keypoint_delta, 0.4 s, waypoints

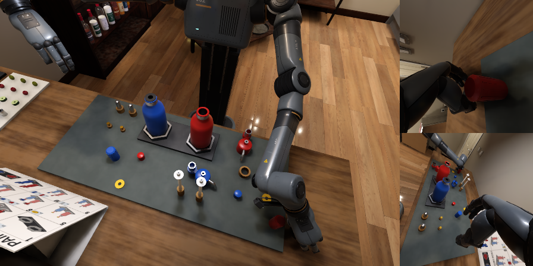R -399 397 513, 0 100 0, 68 0 -73, 54, tips 17 11 124, 27 82 125, 6 82 125, -13 41 66. L 343 680 91, 42 90 14, -30 -1 96, 48, tips 17 -14 124, 26 -79 125, 6 -79 125, -13 -40 67. Base. Camera 704, 3 83 55, 100 -4 0

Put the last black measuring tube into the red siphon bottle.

R500500500497500504503500497t500500500i500501500r500500500 L500502500502501494498500506t500495500i500505500m500504500r500500500 B500500500
